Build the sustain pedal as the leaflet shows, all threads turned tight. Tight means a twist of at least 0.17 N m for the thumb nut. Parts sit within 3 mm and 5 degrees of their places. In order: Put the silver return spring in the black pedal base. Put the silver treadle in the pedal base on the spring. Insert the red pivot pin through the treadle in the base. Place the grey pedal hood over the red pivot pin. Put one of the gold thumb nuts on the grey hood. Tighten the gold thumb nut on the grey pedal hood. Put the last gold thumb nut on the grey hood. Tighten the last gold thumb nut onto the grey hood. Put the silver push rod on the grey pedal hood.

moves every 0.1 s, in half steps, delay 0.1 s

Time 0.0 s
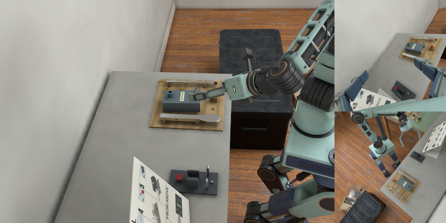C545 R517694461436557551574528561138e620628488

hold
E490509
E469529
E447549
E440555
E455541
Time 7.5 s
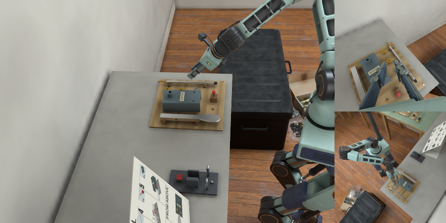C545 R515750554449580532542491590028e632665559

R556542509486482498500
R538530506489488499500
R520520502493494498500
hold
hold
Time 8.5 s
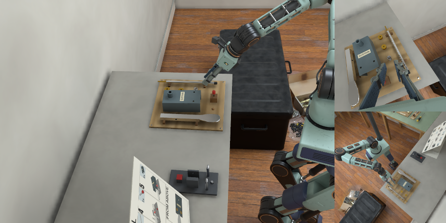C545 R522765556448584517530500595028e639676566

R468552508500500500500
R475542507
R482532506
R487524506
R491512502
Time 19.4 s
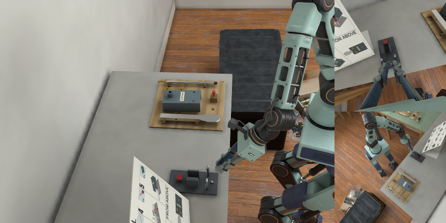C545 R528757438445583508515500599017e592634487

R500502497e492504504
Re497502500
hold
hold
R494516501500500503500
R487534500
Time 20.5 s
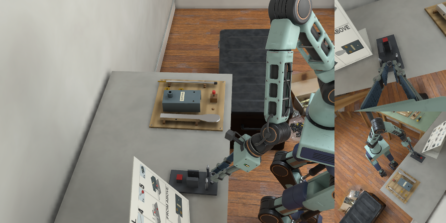C545 R523771438441581509515500599017e575644485

R497528500
R500520500
R502518501
hold
R500504500
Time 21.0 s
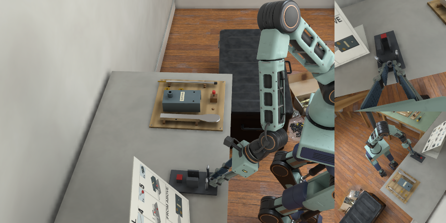C545 R523777439441581509515500599017e569648484

hold
hold
R500500500500500500510
R500500500500500500507
hold
hold
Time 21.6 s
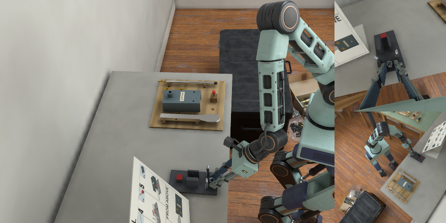C545 R523777438441581509515500599024e569648484

hold
hold
R507482501
R516464500e535474510
R519452502497498497500
R515450510494496495512
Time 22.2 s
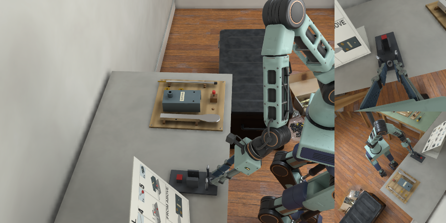C545 R526770439442581508514501599024e577643486

R510448526490492490500
R507452539487490484500
R504464539486492486500
R501478534489492488500
R498484532490494490500
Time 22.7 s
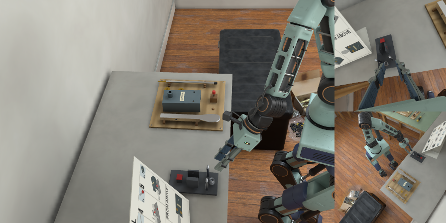C545 R528759447451587494508511599036e603631492

R498484532490494490500
R498486532492494491500e521496532
R496486537492494491500e508504557
R496486543490494490500e500514590
R497486546490494490500e496526610
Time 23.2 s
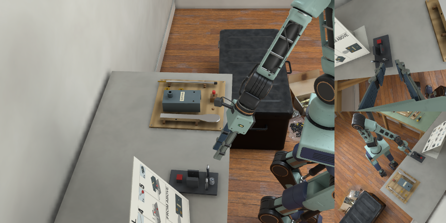C545 R526754456460590483504520598036e608631505

R497486546490494490500e497536616
R492482561490494490500e507550626
R490482587492494491500e519562630
R487484600e531552599
R486486601504502501500e539528557
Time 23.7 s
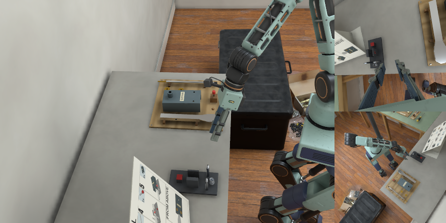C545 R524749479467591474501527596036e612645537

R485492598514508508500e541498510
R481500600522512515500e541476474
R481508600525514517500e533460442
R482514590525514520500e516450416
R482524577523514519500
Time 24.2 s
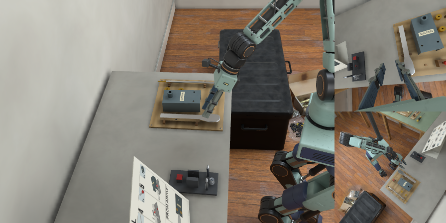C545 R519751505452588496509509599036e621639530

R484532562520512516500
R488526537514508511500e458464392
R492514517509504508500e467480423
R497512510506504505500e475490452
R497514507505504504500e479498478
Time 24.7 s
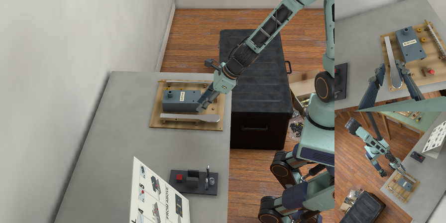C545 R516757513446584507514501599036e612631508

R496510505503502503500e487500494
Re494500498
R500502500502500501500e498500499
hold
R500500500
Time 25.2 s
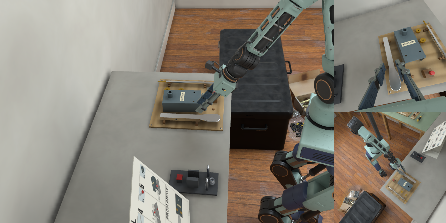C545 R516758513445583509515499599036e610632507

hold
R496512499
R487534500497500500500
R479550504496502499500
R476556504
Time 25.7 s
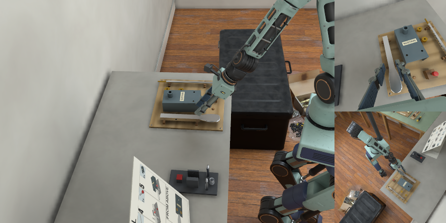C545 R513766513445583508515501599036e605637520

R478552502
R482540503499500502500
R489524501
hold
R500502500
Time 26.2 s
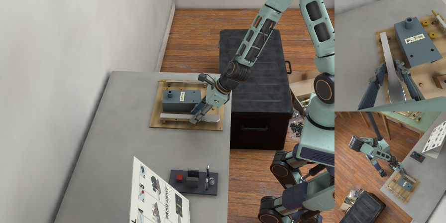C545 R509774514445583507515502599036e598646534

R500500500
R500500500500500500464
hold
hold
hold
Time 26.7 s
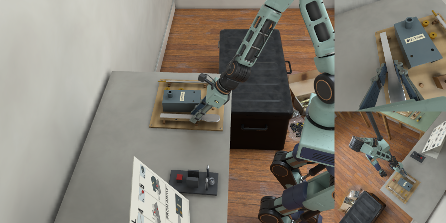C545 R510774514445583507515502599023e598647534

hold
hold
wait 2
R501480498
R501460496
R503444484503502500500
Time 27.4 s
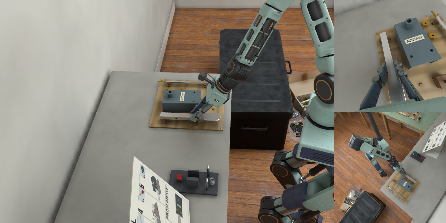C545 R510770513445583507515502599023e600642528

R505440471506504499500
R510444449508504499500
R513448429508504499500
R516456413510506500500e522476425
R518466404508506499500e514486447
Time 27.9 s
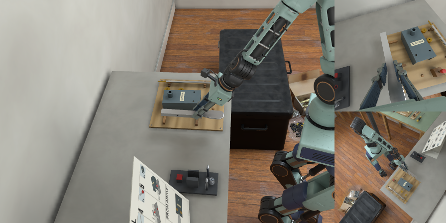C545 R513756498446583516520494598023e607631502

R520476401507506498500
R520482398
R519486397502500501500
R519492397499498502500
R519500397494496501500
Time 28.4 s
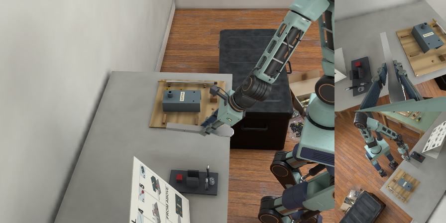C545 R518751470447582521522490597023e604631494

R519506397492494501500
R519512397492494501500
R518522404490494502500
R514532419490494502500
R510538439492494501500
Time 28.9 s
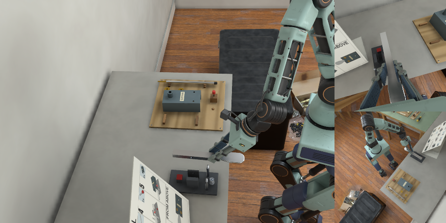C545 R523756444445583513518497598023e590635492

R508538461493494499500
R506534477494496501500e458524497
R503520490e474516500
hold
R500498500
